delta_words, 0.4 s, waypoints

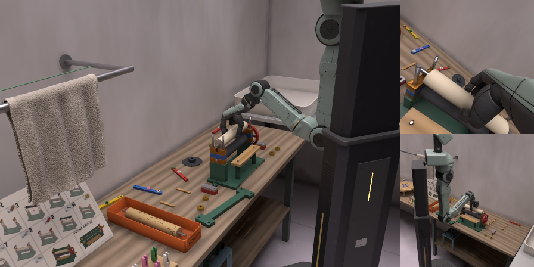R 127 679 1592, 0 100 0, -85 0 53, 33, tips 19 31 148, 31 82 150, 5 82 150, -13 51 68. Base. Camera 866, -1 39 92, 100 3 0

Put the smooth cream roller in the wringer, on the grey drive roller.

R right 1 down 1 tipaway 0 close 15t506553474i496468488m502471486r500499500 B500500500
